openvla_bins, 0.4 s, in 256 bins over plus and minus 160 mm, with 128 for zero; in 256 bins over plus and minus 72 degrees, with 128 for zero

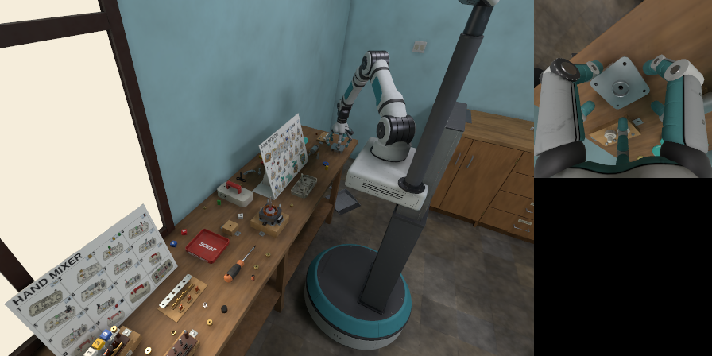R 450 -222 1821, -2 80 60, -90 -28 35, 99, tips 0 -58 147, 55 -18 146, 34 47 146, -34 47 146, -55 -18 146. Base. Camera 958, 2 -80 -60

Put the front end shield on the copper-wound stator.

128 140 138 128 128 128 161 128 128 128 128 128 128 128 128 128 128 128 128 128 128 128 128 128 128
